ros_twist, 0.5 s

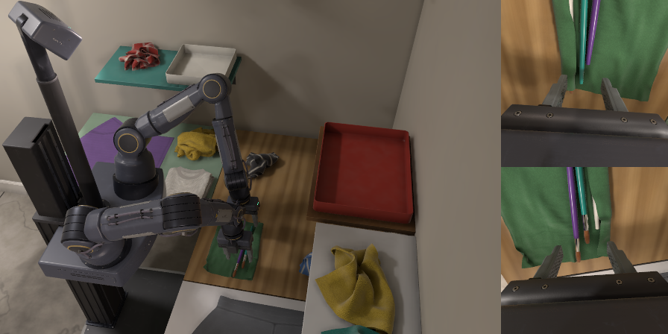R 463 -16 809, 11 -1 -99, 99 -5 11, 69. L 464 139 806, 15 -1 -99, -99 6 -15, 52. Base. Camera 681 -927 2154, -13 70 -70, 99 16 -2

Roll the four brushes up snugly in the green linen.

right_twist: {linear: {x: -0.001, y: 0.024, z: -0.052}, angular: {x: 0.00, y: 0.00, z: 0.00}}
right_gripper: {position: 0.066}
left_twist: {linear: {x: -0.008, y: -0.022, z: -0.043}, angular: {x: 0.00, y: -0.08, z: 0.00}}
left_gripper: {position: 0.052}
cmd_vel: {linear: {x: 0.000, y: 0.000}, angular: {z: 0.000}}
